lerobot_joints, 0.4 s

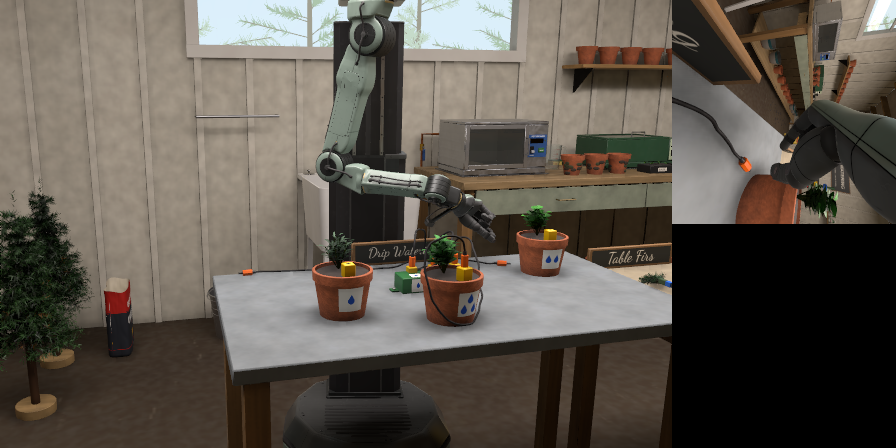R joints -64 -23 111 56 -60 -132, 93 381 94, 18 72 -67, -96 29 5, 14, tips 19 33 149, 20 79 150, 8 52 90, -13 49 80. Torso joints 783. Base. Camera 1983 -127 543, -98 1 -21, 1 100 0
{"j1.pos": -64.2, "j2.pos": -22.9, "j3.pos": 110.6, "j4.pos": 55.7, "j5.pos": -59.8, "j6.pos": -132.1, "grip.pos": 12, "thumb_x.pos": 19.2, "thumb_y.pos": 32.5, "thumb_z.pos": 148.8, "index_x.pos": 20.5, "index_y.pos": 79.3, "index_z.pos": 149.9, "middle_x.pos": 8.2, "middle_y.pos": 52.3, "middle_z.pos": 89.6, "ring_x.pos": -13.3, "ring_y.pos": 48.7, "ring_z.pos": 79.5, "t1.pos": 783.3, "forward.pos": 0.0, "left.pos": 0.0, "turn_left.pos": 0.0}

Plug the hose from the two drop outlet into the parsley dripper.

{"j1.pos": -61.1, "j2.pos": -22.5, "j3.pos": 106.1, "j4.pos": 61.1, "j5.pos": -58.0, "j6.pos": -139.3, "grip.pos": 12, "thumb_x.pos": 19.3, "thumb_y.pos": 32.4, "thumb_z.pos": 148.8, "index_x.pos": 20.4, "index_y.pos": 79.6, "index_z.pos": 149.9, "middle_x.pos": 8.2, "middle_y.pos": 52.2, "middle_z.pos": 89.6, "ring_x.pos": -13.3, "ring_y.pos": 48.3, "ring_z.pos": 79.1, "t1.pos": 783.3, "forward.pos": -0.1, "left.pos": 0.0, "turn_left.pos": 0.0}
